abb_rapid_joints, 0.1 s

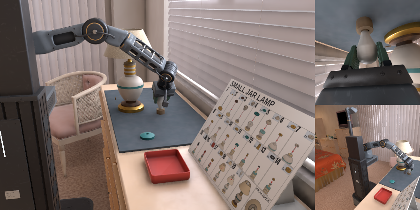R joints 91 69 58 40 65 -118, 157 -583 83, 58 6 -81, -10 99 1, 44. Torso joints 512. Base. Camera -1107 -350 498, 93 -16 -33, -17 -99 0
MoveAbsJ [91.1,68.7,58.1,39.8,64.8,-118.0], vmax, fine, tool0;
g_MoveTo 43.8;
Set_torso [512.1];
Set_base [0.0,0.0,0.0];

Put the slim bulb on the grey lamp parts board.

g_MoveTo 56.8;
